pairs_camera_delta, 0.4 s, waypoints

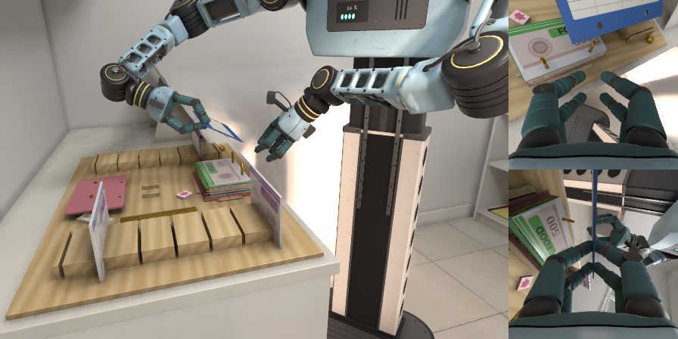R -123 -113 851, 91 41 10, 42 -89 -18, 0, tips 19 -5 130, 19 6 130, -19 5 131, -19 -5 131. L 30 -51 875, -61 57 55, 20 -57 80, 19, tips 19 18 131, 19 -18 131, -19 -18 131, -19 18 131. Base. Camera 1140, -2 -94 -34

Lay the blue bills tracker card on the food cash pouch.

R: position x=+9 y=+64 z=-57 rotation rx=+4.6 ry=+5.1 rz=-14.6 thumb thumb_x=+0 thumb_y=+32 thumb_z=-26 index index_x=+0 index_y=-44 index_z=-48 middle middle_x=+0 middle_y=-45 middle_z=-50 ring ring_x=+0 ring_y=+45 ring_z=-49 | L: position x=+0 y=+0 z=-1 grip=+1 thumb thumb_x=+0 thumb_y=+0 thumb_z=+0 index index_x=+0 index_y=+0 index_z=+0 middle middle_x=+0 middle_y=+0 middle_z=+0 ring ring_x=+0 ring_y=+0 ring_z=-1 | base forward=+0 left=+0 turn_left=+0.0
